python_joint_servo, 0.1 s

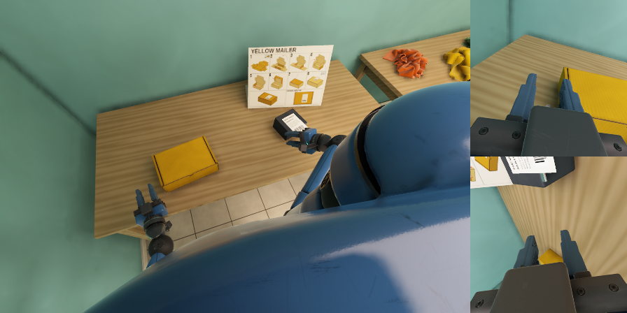R joints 60 -2 105 52 -91 29, 417 -446 124, 74 29 -61, -64 0 -77, 35. L joints -19 -32 112 -96 -22 101, 439 182 139, 99 6 -12, 6 -100 2, 35. Torso joints 724. Base. Camera 89 -27 831, 43 -20 -88, -42 -91 0
right.servo_j([1.044, -0.033, 1.833, 0.904, -1.596, 0.511])
right.gripper.move(0.035)
left.servo_j([-0.330, -0.557, 1.948, -1.680, -0.390, 1.758])
left.gripper.move(0.035)
torso.move(0.724)
base.move(0.000, 0.000, 0.000)

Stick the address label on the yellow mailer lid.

right.servo_j([1.184, 0.025, 1.690, 1.033, -1.546, 0.308])
left.servo_j([-0.331, -0.557, 1.948, -1.679, -0.392, 1.758])
